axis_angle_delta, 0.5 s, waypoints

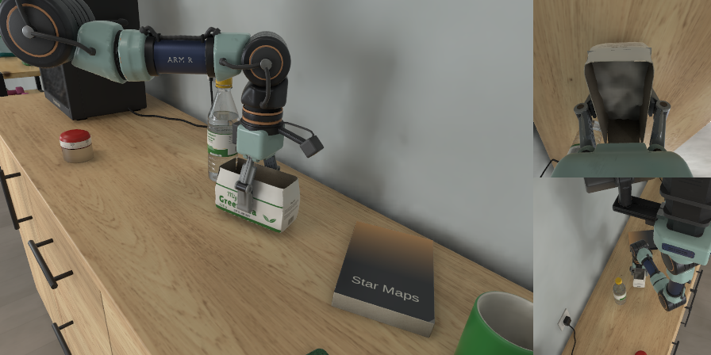R 237 -215 48, 0 0 -100, -96 -29 1, 65. Base. Camera -144 -631 380, 61 64 -46, 74 -67 7

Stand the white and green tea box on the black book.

position: 0.0 0.0 3.8; gripper: 6.3
base: 0.0 0.0 0.0
